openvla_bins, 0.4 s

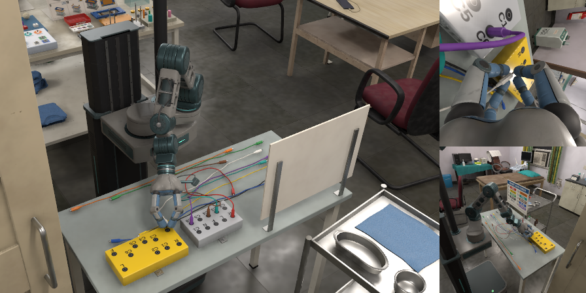R -172 249 1703, 4 97 -22, -64 -15 -75, 16, tips 0 -21 155, 16 0 156, 0 14 155, -21 0 155. Base. Camera 1289, 5 -80 -60

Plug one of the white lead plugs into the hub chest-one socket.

128 122 131 128 128 128 33 128 127 128 129 128 128 128 129 128 129 128 128 128 128 128
